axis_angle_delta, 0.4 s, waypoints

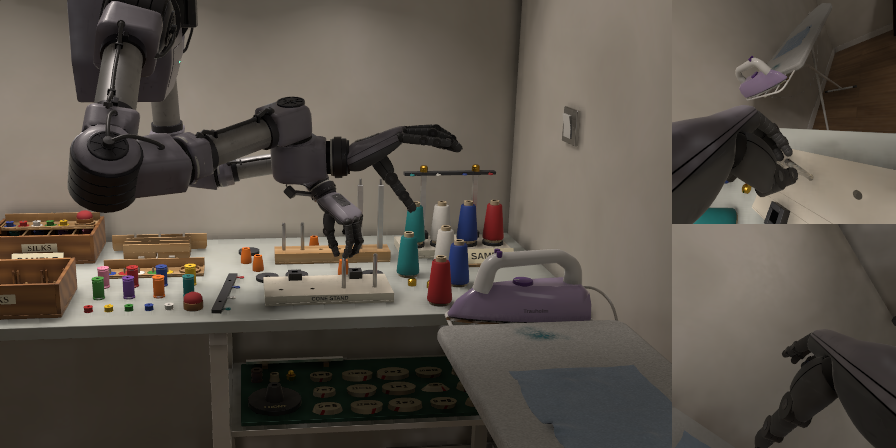R 506 -354 419, 80 -19 -57, 58 4 81, 96, tips 15 -12 123, 26 105 124, 5 106 125, -16 106 122, -40 102 103. L 429 225 115, 5 -5 -100, -71 70 -7, 17, tips 15 -30 124, 22 -60 124, 5 -63 125, -12 -41 58, -28 -39 53. Base. Camera 213 -1674 704, 10 96 -26, 99 -10 1

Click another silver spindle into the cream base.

right position: 0.0 0.0 0.0; rotation: 0.10 -0.89 0.44 0.4; thumb: 0.0 0.0 0.0; index: 0.0 0.0 0.0; ring: 0.0 0.0 0.0
left position: -1.9 7.6 2.6; rotation: -0.09 0.60 0.80 0.6; gripper: 3.9; thumb: 0.0 1.0 0.0; index: 0.1 -1.3 0.1; middle: 0.0 -1.0 0.0; ring: 0.0 0.1 0.7; little: 0.1 0.2 0.5
base: 0.0 0.0 0.0
